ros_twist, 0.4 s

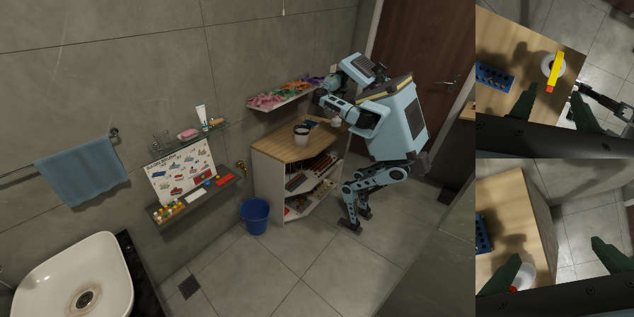R 522 -341 221, 25 0 -97, -3 -100 0, 110. L 411 -143 252, 3 -24 -97, -98 -17 1, 52. Base. Camera -303 1506 864, 67 -49 -56, -65 -75 -12

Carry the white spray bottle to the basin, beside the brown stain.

right_twist: {linear: {x: 0.000, y: 0.000, z: 0.000}, angular: {x: 0.00, y: 0.00, z: 0.00}}
right_gripper: {position: 0.110}
left_twist: {linear: {x: 0.006, y: -0.039, z: -0.002}, angular: {x: -0.01, y: 0.00, z: -0.15}}
left_gripper: {position: 0.052}
cmd_vel: {linear: {x: 0.000, y: 0.000}, angular: {z: 0.000}}
